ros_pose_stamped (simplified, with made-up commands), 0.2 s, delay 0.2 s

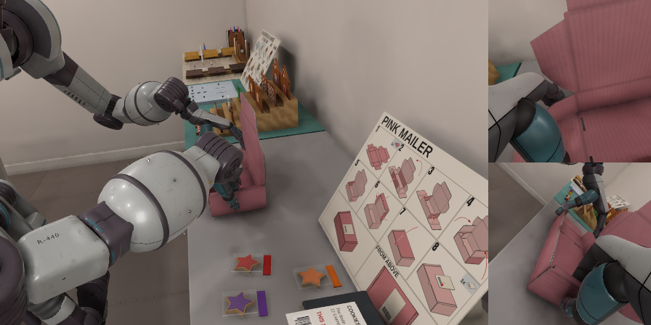R 576 -156 38, 22 14 -97, 8 98 16, 0, tips 22 47 151, 25 71 152, 9 55 82. L 575 102 43, 7 -34 -94, -98 -19 -1, 119, tips 21 25 145, 29 -135 150, 6 -134 152. Base. Camera 518 -1003 571, 10 89 -45, 99 -15 -9
right_pose: {position: {x: 0.5758, y: -0.1556, z: 0.0382}, orientation: {x: 0.050, y: 0.990, z: 0.077, w: 0.106}}
right_gripper: {position: 0.0000}
right_thumb: {thumb_x: 0.0222, thumb_y: 0.0468, thumb_z: 0.1508}
right_index: {index_x: 0.0247, index_y: 0.0706, index_z: 0.1516}
right_middle: {middle_x: 0.0090, middle_y: 0.0554, middle_z: 0.0818}
left_pose: {position: {x: 0.5748, y: 0.1017, z: 0.0429}, orientation: {x: 0.757, y: -0.628, z: 0.139, w: 0.111}}
left_gripper: {position: 0.1190}
left_thumb: {thumb_x: 0.0211, thumb_y: 0.0248, thumb_z: 0.1450}
left_index: {index_x: 0.0292, index_y: -0.1354, index_z: 0.1503}
left_middle: {middle_x: 0.0061, middle_y: -0.1339, middle_z: 0.1519}
base: {forward: 0.0000, left: 0.0000, turn_left: 0.000}

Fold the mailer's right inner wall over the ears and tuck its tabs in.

right_pose: {position: {x: 0.5760, y: -0.1580, z: 0.0367}, orientation: {x: 0.056, y: 0.987, z: 0.106, w: 0.107}}
right_thumb: {thumb_x: 0.0239, thumb_y: 0.0631, thumb_z: 0.1459}
right_index: {index_x: 0.0269, index_y: 0.0586, index_z: 0.1482}
right_middle: {middle_x: 0.0091, middle_y: 0.0564, middle_z: 0.0777}
left_pose: {position: {x: 0.5748, y: 0.1015, z: 0.0419}, orientation: {x: 0.758, y: -0.628, z: 0.138, w: 0.111}}
left_thumb: {thumb_x: 0.0221, thumb_y: 0.0242, thumb_z: 0.1452}
left_index: {index_x: 0.0293, index_y: -0.1343, index_z: 0.1507}
left_middle: {middle_x: 0.0061, middle_y: -0.1338, middle_z: 0.1520}
base: {forward: 0.0000, left: -0.0001, turn_left: 0.000}
